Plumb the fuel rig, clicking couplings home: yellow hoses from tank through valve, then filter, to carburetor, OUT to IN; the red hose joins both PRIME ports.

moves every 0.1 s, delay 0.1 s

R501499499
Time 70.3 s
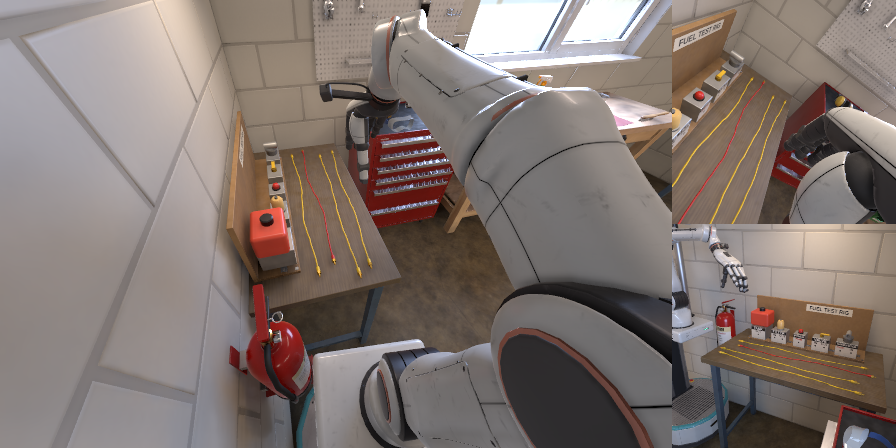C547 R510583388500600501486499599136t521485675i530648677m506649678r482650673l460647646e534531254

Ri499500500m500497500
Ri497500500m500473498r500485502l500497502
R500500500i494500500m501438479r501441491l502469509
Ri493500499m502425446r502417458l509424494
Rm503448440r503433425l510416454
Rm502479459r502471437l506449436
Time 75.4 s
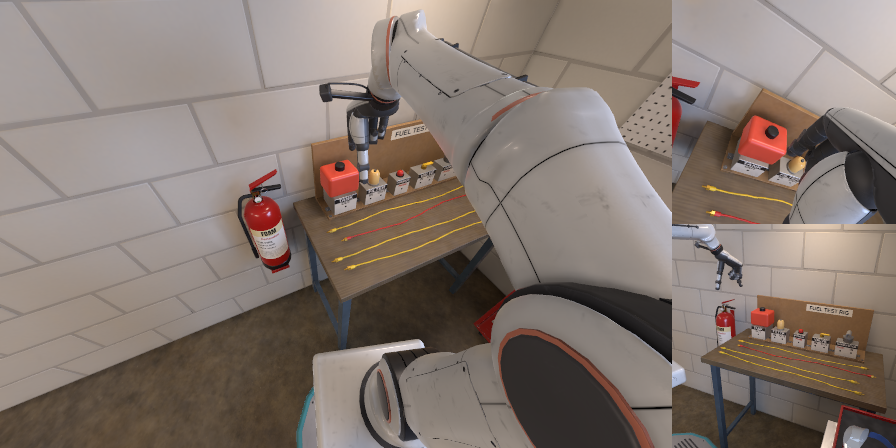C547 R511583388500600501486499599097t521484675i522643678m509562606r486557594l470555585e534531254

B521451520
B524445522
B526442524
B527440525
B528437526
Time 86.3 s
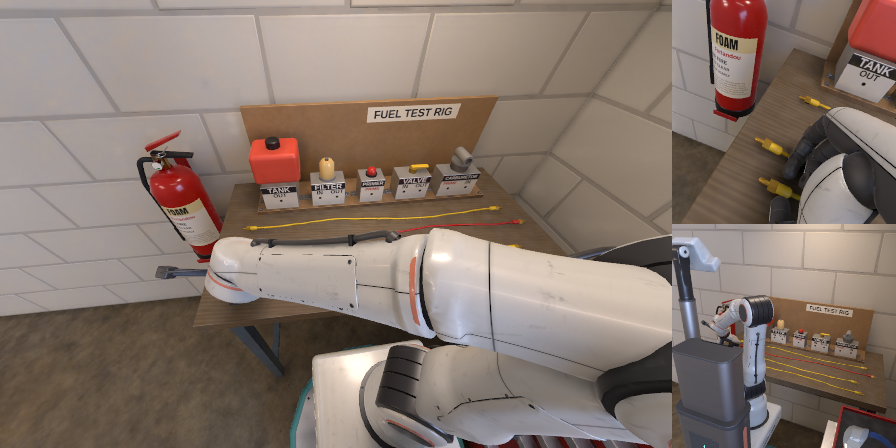C547 R434636322469595489491509599013t524542655i525591656m509562606r486557594l469555585e548532258

hold
R501501499500500499500t500503500i500497500
R501500499t500505500i500495500
Rt500505500
Ri500495500
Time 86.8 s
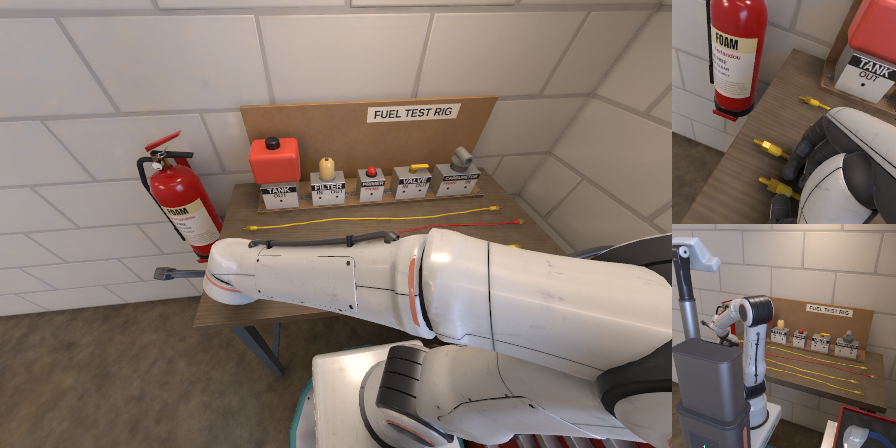C547 R434636322470595489491508599008t524546655i525588657m509562605r486557594l469555585e548532258

Rt500502500i501495500
Rt500502500i501495500
Rt500503500i501495500
Rt500503500i500494500
Rt500504500i500494500
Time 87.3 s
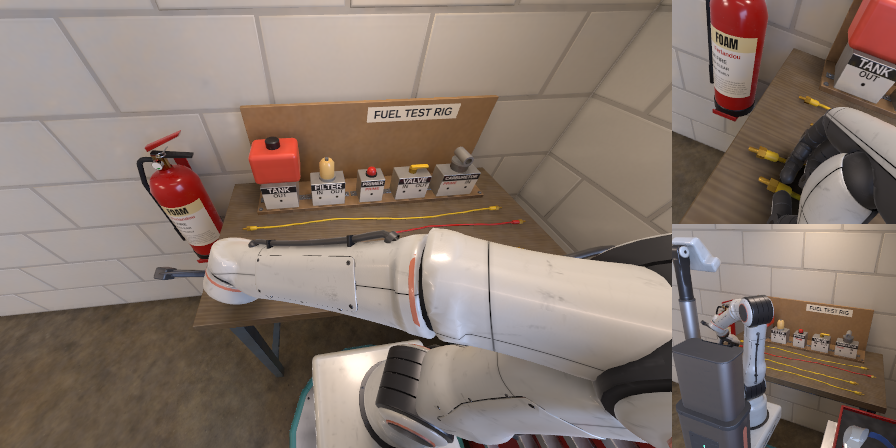C547 R434636322470595489491508599001t524550655i526582657m509562605r486557594l469555585e548532258

Rt500504500i500494500
R500501499t501503498i501495497r500500499
Rt501504498i501494497m500500498r500500498l501500498
Rm500500497r500501497
Rm500500497l501501498
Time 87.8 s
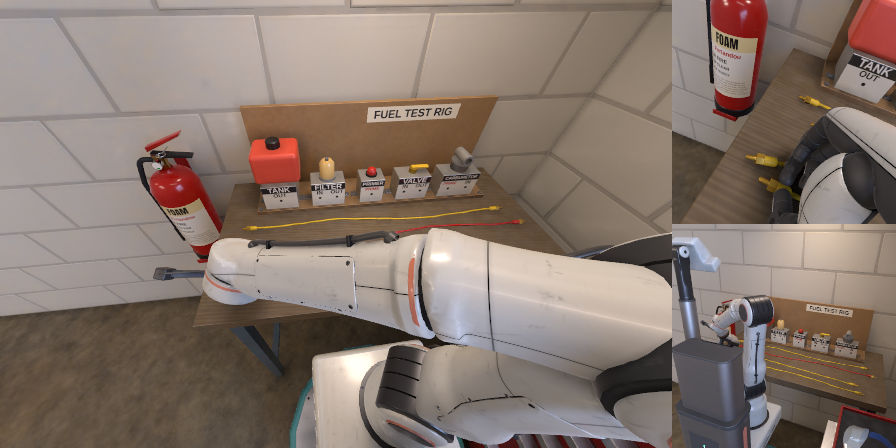C547 R434636321470595489491508599000t524552655i526578657m509562604r486557593l470555583e548532259

hold
R500500501
R500500501499499501500
hold
hold
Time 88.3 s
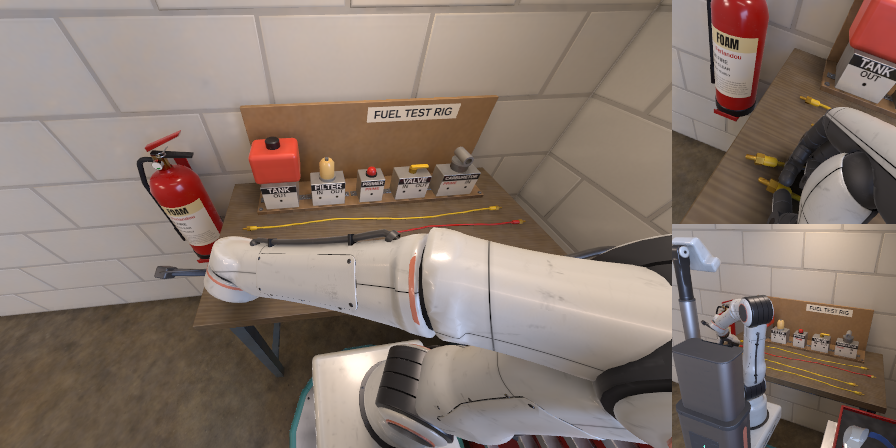C547 R434636322470595488490509599000t524551655i526578657m509562602r486558591l470556582e548532258

hold
hold
hold
hold
R501489500500502504500
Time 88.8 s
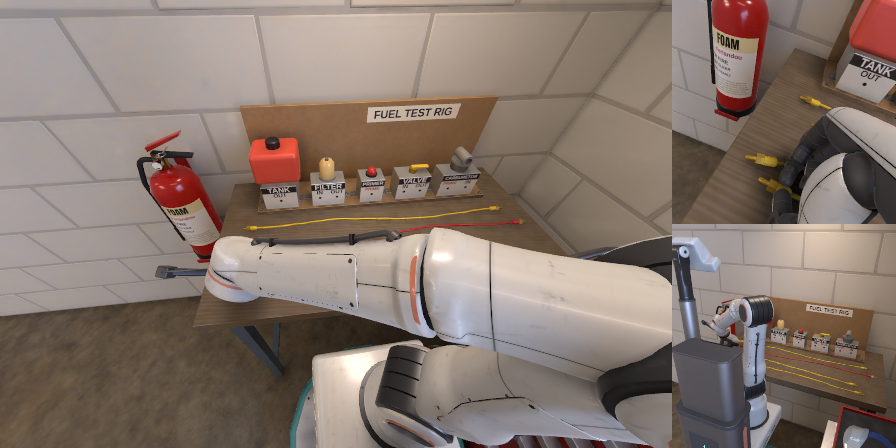C547 R434636322470595488490509599000t524551655i526578657m509562602r486558591l470556582e548532258

R503476500500505508500
R505462501500510512500
R507454504500516513500t500506497i501494497m500500498r500500498l500500499
R509448508501520510500
R512446513501522507500t501507497i502493496r500500498l500500498
